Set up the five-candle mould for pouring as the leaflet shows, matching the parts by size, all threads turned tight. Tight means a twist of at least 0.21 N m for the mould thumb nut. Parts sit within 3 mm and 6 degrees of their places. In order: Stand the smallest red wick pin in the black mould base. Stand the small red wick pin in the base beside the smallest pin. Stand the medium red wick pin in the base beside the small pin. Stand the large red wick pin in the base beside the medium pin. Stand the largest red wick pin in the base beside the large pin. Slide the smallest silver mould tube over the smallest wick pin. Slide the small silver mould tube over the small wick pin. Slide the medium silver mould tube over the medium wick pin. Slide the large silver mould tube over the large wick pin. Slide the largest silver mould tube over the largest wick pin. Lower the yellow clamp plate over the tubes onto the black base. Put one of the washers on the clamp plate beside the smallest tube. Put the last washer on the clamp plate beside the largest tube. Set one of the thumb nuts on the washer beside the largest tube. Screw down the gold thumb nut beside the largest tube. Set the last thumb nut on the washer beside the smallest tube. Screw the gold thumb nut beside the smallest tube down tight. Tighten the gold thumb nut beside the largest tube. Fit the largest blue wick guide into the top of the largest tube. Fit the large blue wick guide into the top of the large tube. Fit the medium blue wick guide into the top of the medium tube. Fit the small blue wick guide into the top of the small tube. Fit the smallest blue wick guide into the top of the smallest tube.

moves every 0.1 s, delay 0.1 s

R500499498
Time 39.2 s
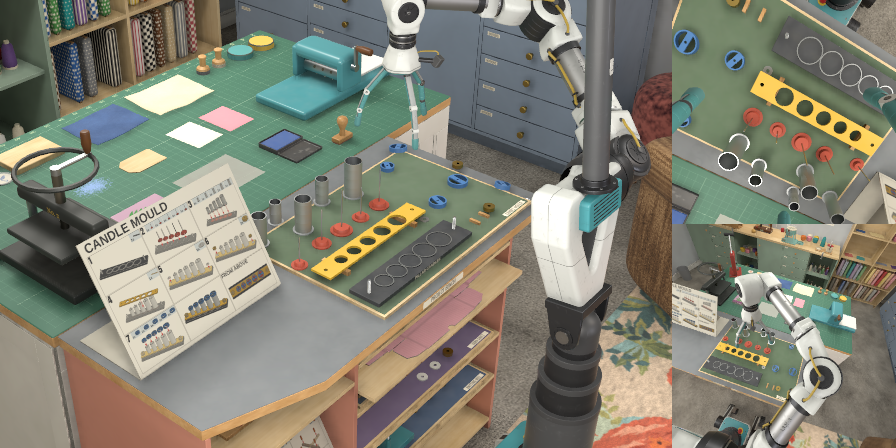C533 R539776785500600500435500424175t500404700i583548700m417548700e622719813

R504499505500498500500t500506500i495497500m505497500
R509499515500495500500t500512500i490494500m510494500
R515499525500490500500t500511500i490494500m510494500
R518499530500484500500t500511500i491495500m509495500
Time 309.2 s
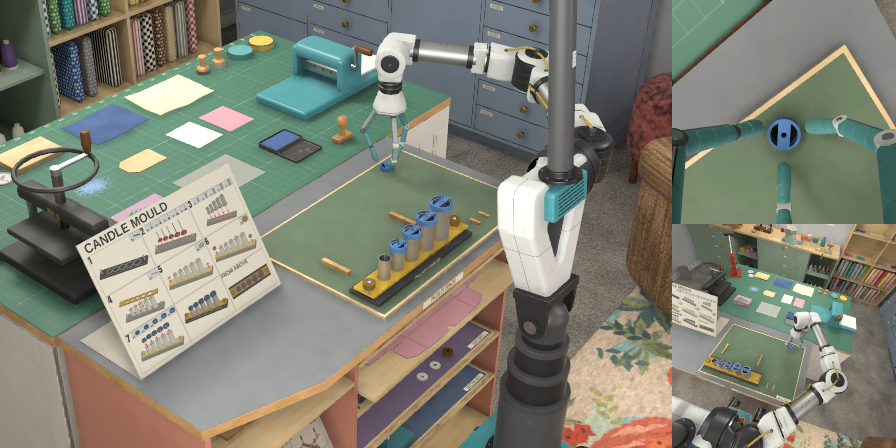C533 R537838854500600500596500472049t500470699i527516699m473515700e626770848

R500504498500500500500t500501500i498499500m502499500
Rm498501500
Ri503502501
hold
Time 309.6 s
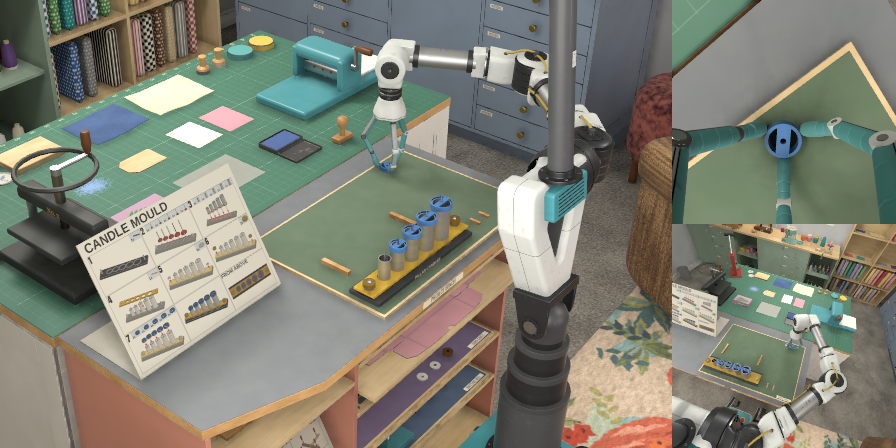C533 R537841854500600500596500472041t500472699i523513699m477513699e626771848

Rt500502500i498499500m502499500
Rt500504500i496497500m504498500
Rt500504500
Rt500504500i497498500m504498500
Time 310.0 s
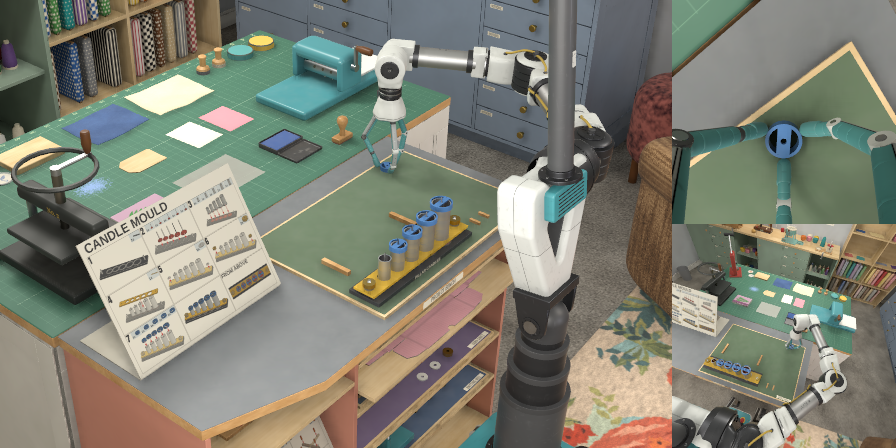C533 R537841854500600500596500472037t500475699i521512699m478513699e626771848

Ri496498499m503498499
Rt500506498i491495497m508495497
hold
R500496499t500507498i491495498m509495498
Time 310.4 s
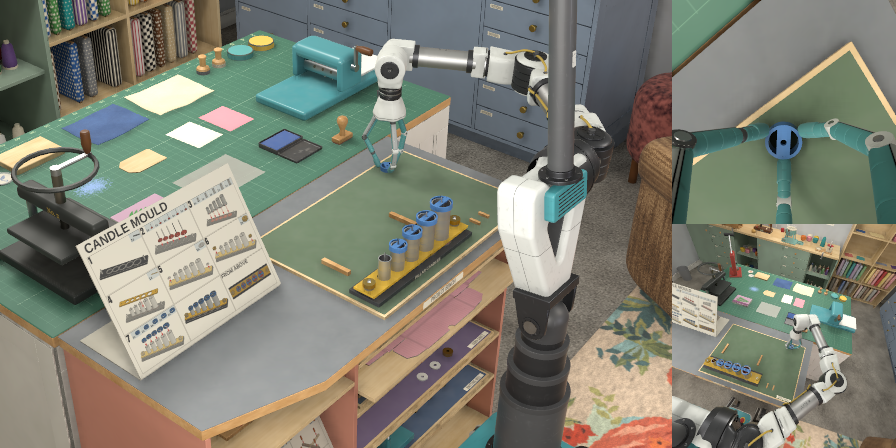C533 R537841854500600500596500472034t500477699i520511699m480512699e626771848

R500493497
R500485486500502500500
R499479472500504500500
R498476454500507500500
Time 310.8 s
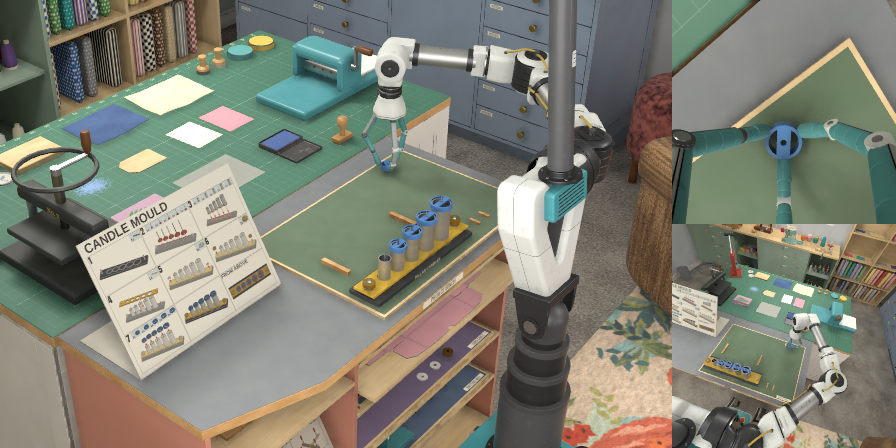C533 R537839851500600500596500471033t500477699i519511699m480512699e626771848

R497478441500510500500e494489498
R497481433500512500500
R497482432500513499500
R497483431500514499500
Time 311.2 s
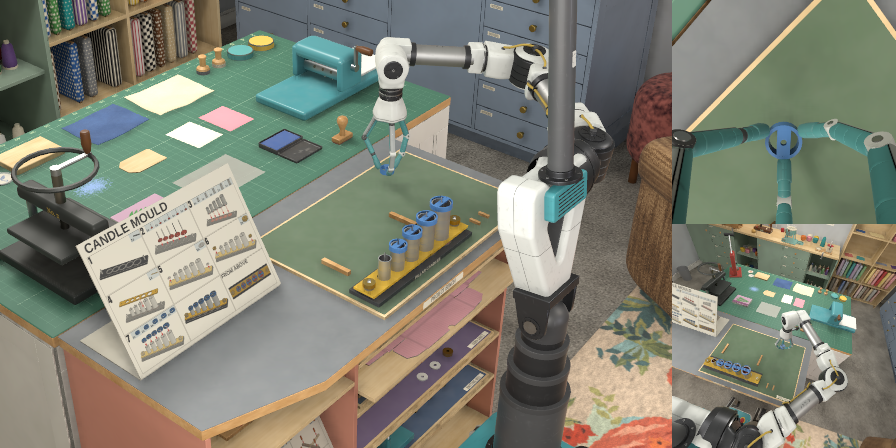C533 R536832832499600500592501460033t500477699i519511699m480512699e624767847

R497483431500514499500
R497483431500513500500
R497483431499513500500
R497484431499513500500e471486488
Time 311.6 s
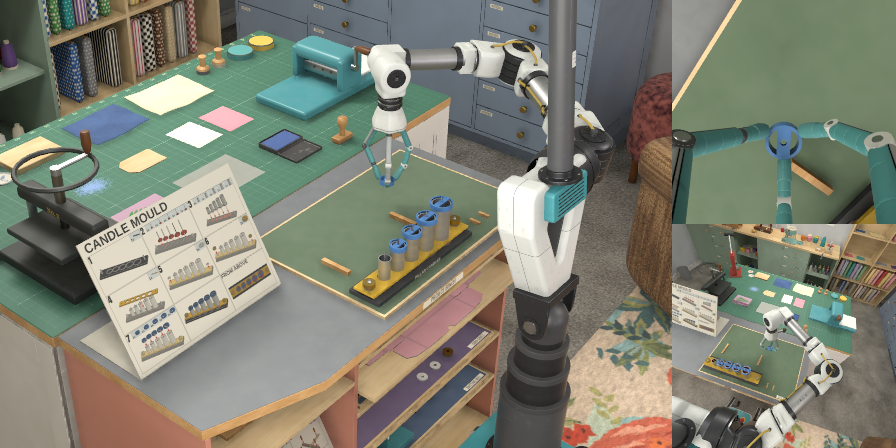C533 R535826808500600501584500446033t500477699i519511699m480512699e616763845

R497484431499514500500
R497483431499513500500
R498483431499513500500
R497483432500513500500
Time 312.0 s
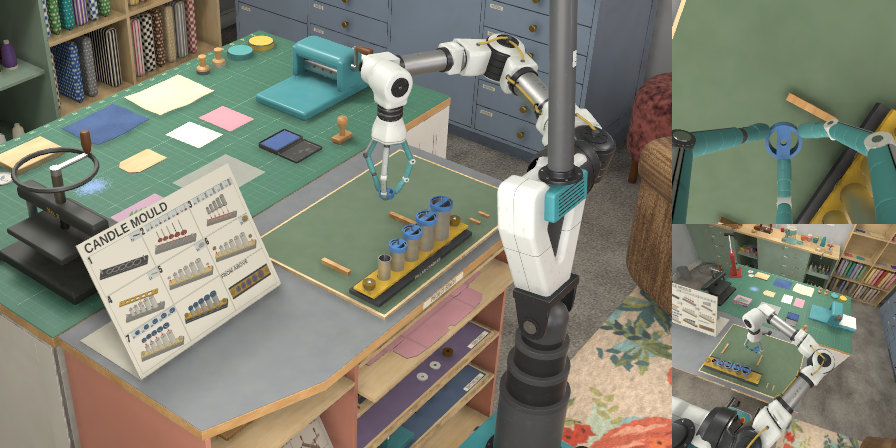C533 R533820785500600500574500433033t500477699i519511699m480512699e604757840

R497484431500513499500
R497484431500513500500
R497484431499514500500
R497484431499514500500
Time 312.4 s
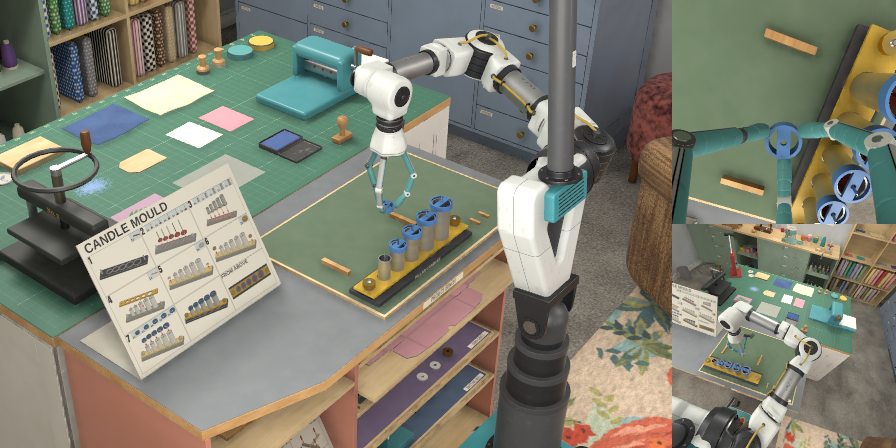C533 R532815761500600501563500422033t500477699i519511699m480512699e590751830

R497483431499513500500
R497485431500513500500
R498488433500513500500
R498497442499511500500
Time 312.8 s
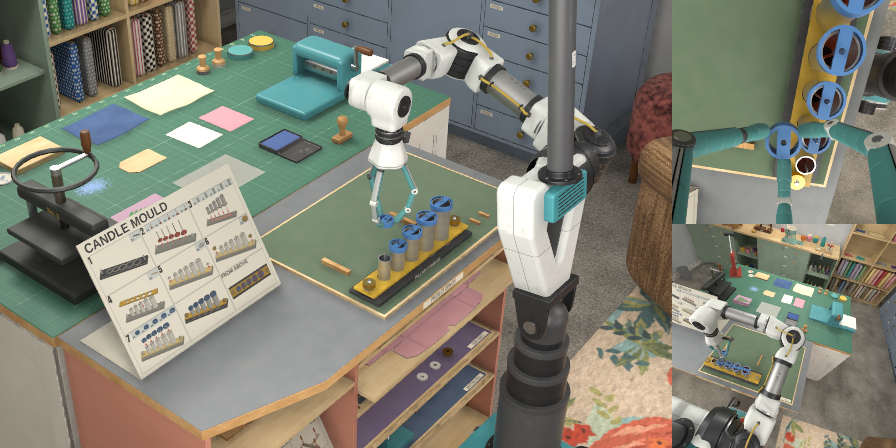C533 R531810738500600501549500413033t500477699i519511699m480512699e576744816

R498505454499509500500
R499507473
hold
hold
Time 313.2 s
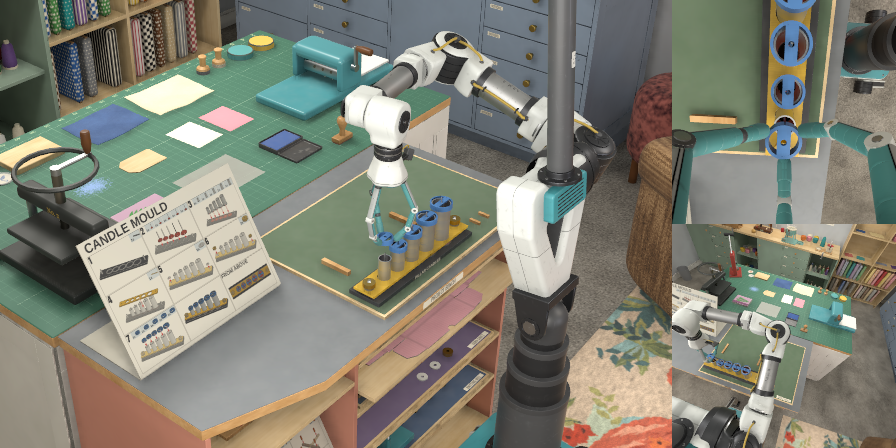C533 R530811723501600500540500408033t500477699i519511699m480512699e568741804

hold
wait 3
R500500498
hold
Rt500506499i491494497m508494497
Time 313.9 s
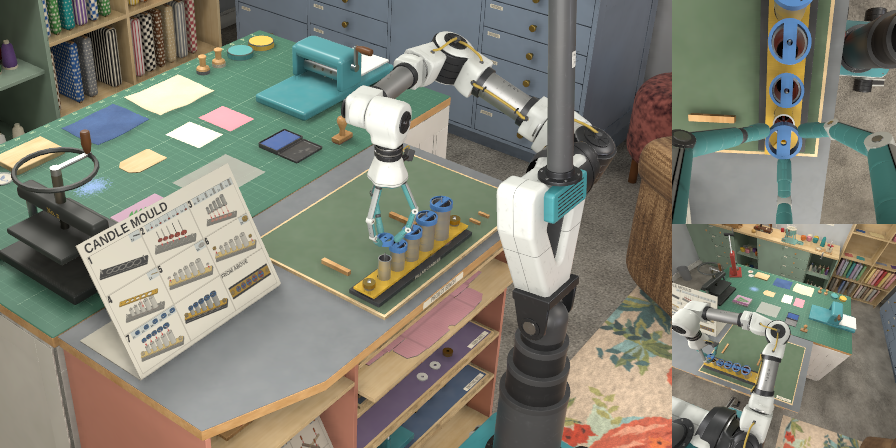C533 R530811723500600500540500408033t500477699i519511699m480512699e567741804

R500500499
hold
hold
R501507499
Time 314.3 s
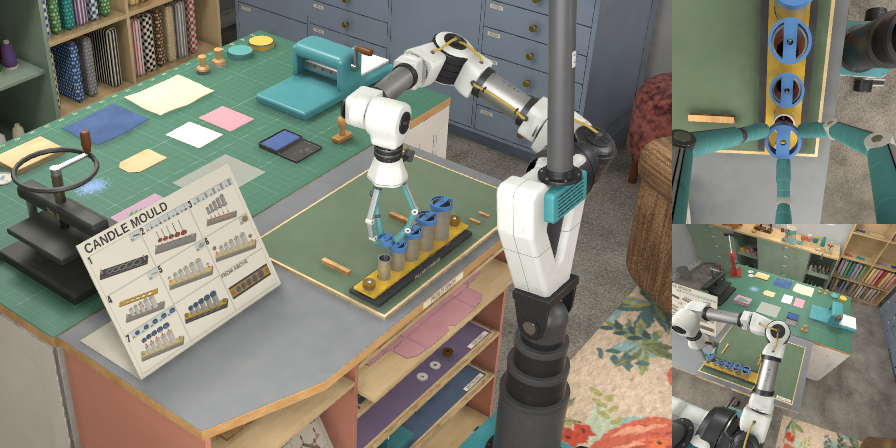C533 R530811723500600500540500408033t500476699i519511699m480511699e567741804

R501515499
R501520499500501499500
R501520499
R501516498
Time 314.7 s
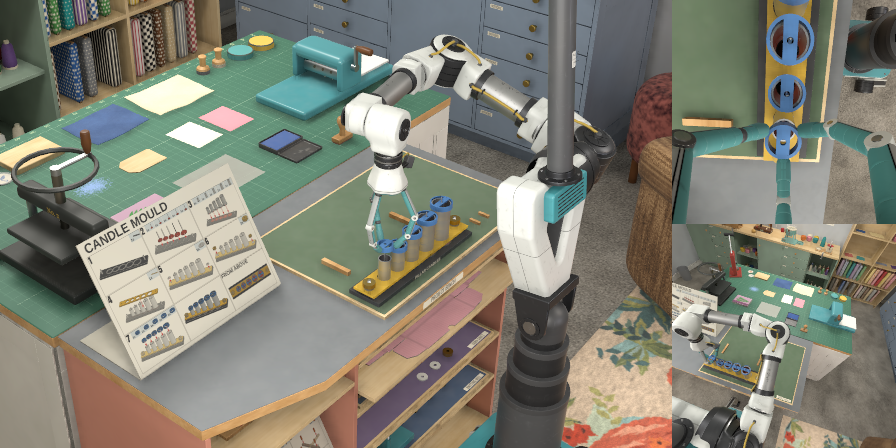C533 R530816723501600500540499408033t500476699i519511699m480511699e567743804

R500512498
R500509498
R500509499
R500510499
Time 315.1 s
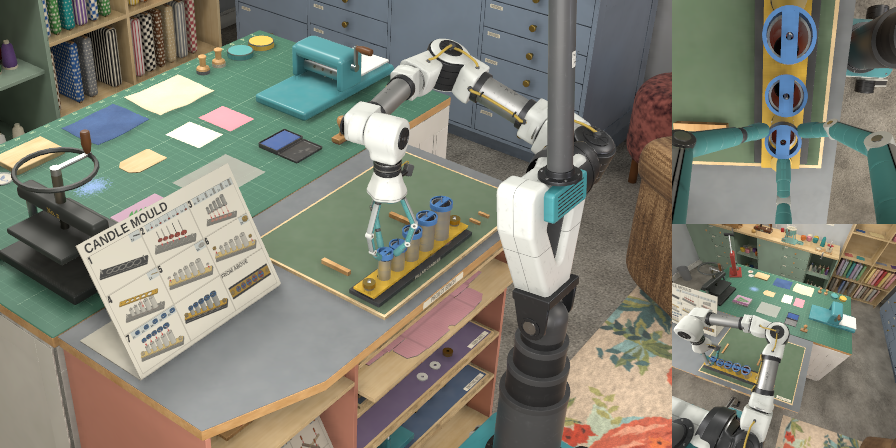C533 R531821723501600500539499408033t500476699i519511699m480511699e566746804

R500510499
R500507498
hold
hold
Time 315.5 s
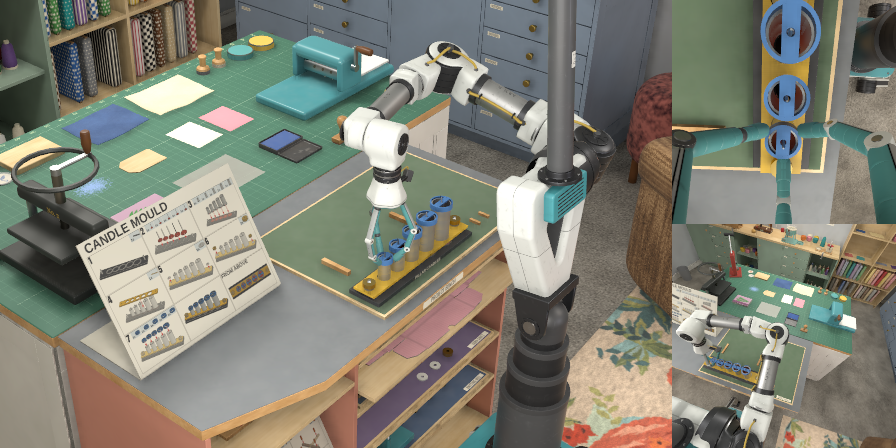C533 R530824723501600499539499408033t500476699i519511699m480511699e565748805

hold
Rt500503499i496497499m504498499
Rt500499500i500500501m501500500
Ri501500500m499500500
Rt500499500i501501500m499501500
Rt500498500i502501499m498501500
R500497499500499500500t500497500i502501500m498501500
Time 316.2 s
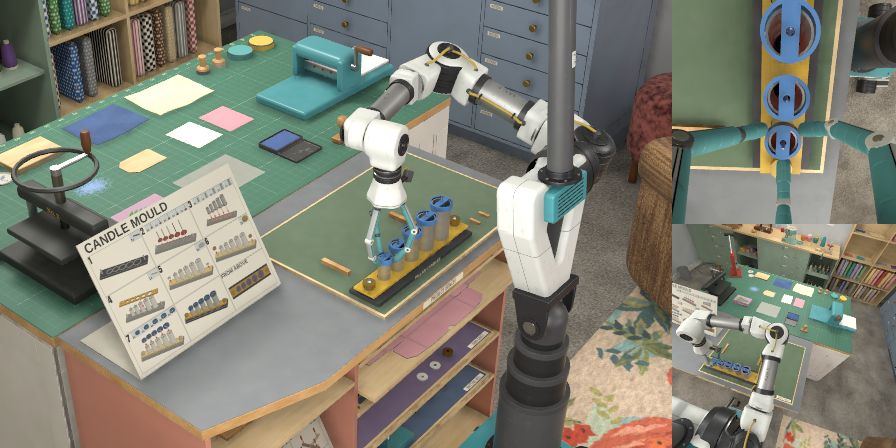C533 R530824723501600499539499408037t500474699i521511700m478512699e565748804

R501483501500496500500t500492500i508505500m493504500
R502467505500493500500t500487500i512508500m488507500
R506452512500487500500t500484500i515509500m485509500
R510446520500481500500t500484500i515509500m485509500
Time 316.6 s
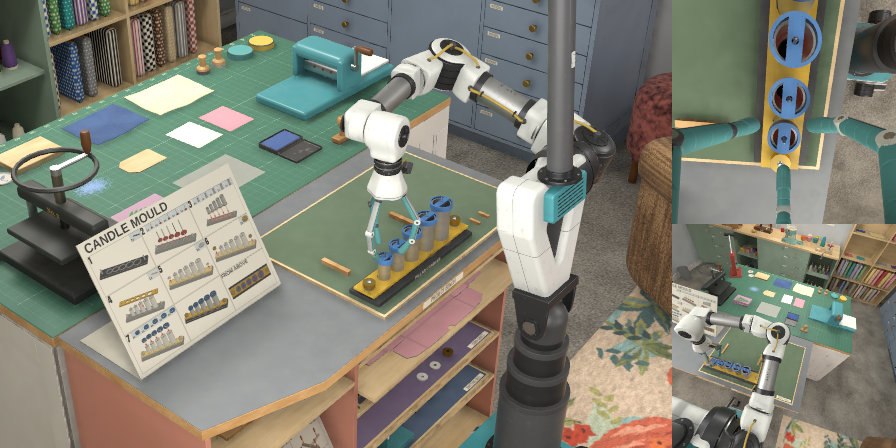C533 R531818724501600499544499410061t500462699i531518699m468518699e566746805

R514446529500477501500t500484500i515509500m485509500
R517450536500476501500t500490500m491506500
R519453540500476500500
R520456541501476500500e533492529
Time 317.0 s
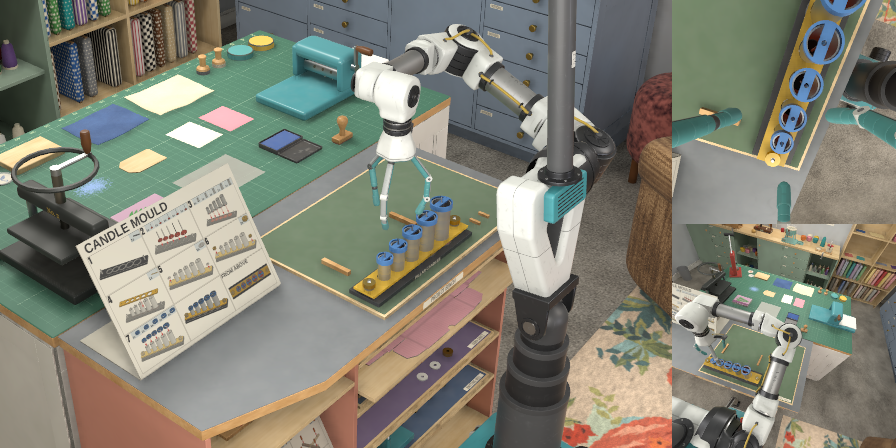C533 R536800735500600499567499425099t500444699i548528699m452528699e575740812

R518461538501478500500e536483523
R515468531501482500500e533482518
R510479519501489500500
hold
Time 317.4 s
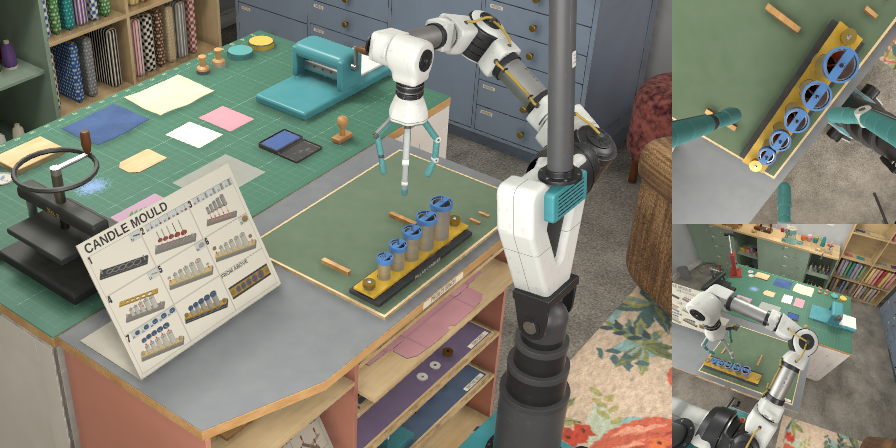C533 R542787748500600499583500444100t500444699i549528699m452528699e587735821

R500497501
hold
hold
hold
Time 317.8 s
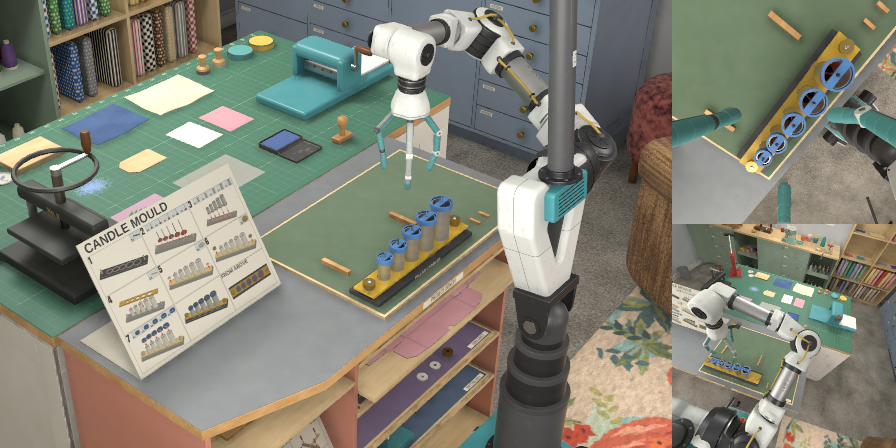C533 R542785750500600500584500446100t500444699i549528699m452528699e589734822

hold
hold
hold
hold
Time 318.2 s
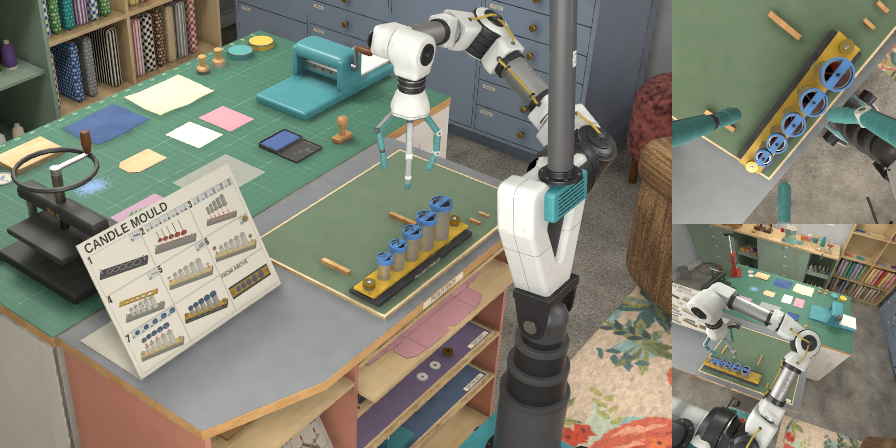C533 R542785750500600500584500446100t500444699i549528699m452528699e589734822

hold
hold
hold
hold
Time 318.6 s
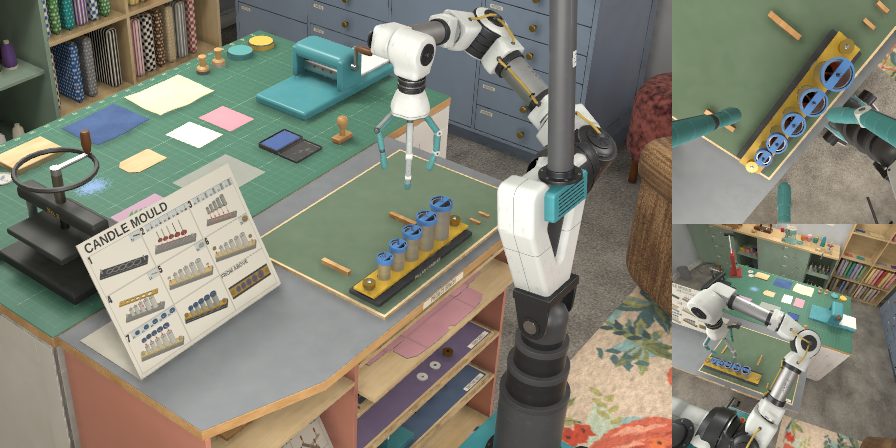C533 R542785750500600500584500446100t500444699i549528699m452528699e589734822

done
